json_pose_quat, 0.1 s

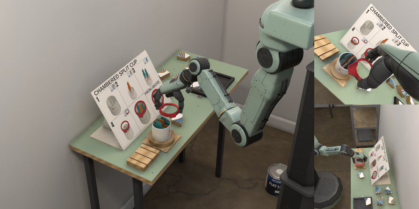R 592 -28 144, 1 -1 -100, 91 42 0, 82, tips 20 8 149, 31 110 150, 7 109 150, -13 52 67. Camera -569 1154 1390, 58 -55 -60, -70 -71 -2
{"arm": {"position": [0.592, -0.028, 0.144], "rotation": [0.005, 0.538, 0.843, -0.003], "gripper": 0.082, "thumb": [0.020, 0.008, 0.149], "index": [0.031, 0.110, 0.150], "middle": [0.007, 0.109, 0.150], "ring": [-0.013, 0.052, 0.067]}}

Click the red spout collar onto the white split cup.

{"arm": {"position": [0.585, 0.000, 0.145], "rotation": [0.001, 0.419, 0.908, -0.002], "gripper": 0.067, "thumb": [0.022, 0.047, 0.143], "index": [0.030, 0.090, 0.150], "middle": [0.007, 0.089, 0.147]}}
